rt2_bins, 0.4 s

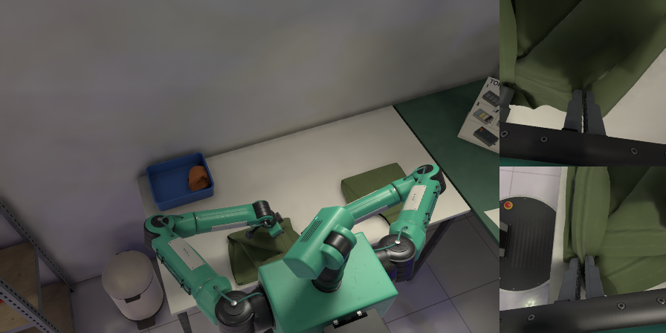R 337 -102 29, 2 49 -87, 97 22 14, 7. L 454 -47 51, 4 -37 -93, 99 10 0, 4. Base. Camera -327 345 1650, 56 -20 -80, -34 -94 -1

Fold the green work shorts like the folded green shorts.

0 128 128 128 128 128 128 245 129 128 128 128 128 128 255 128 128 128
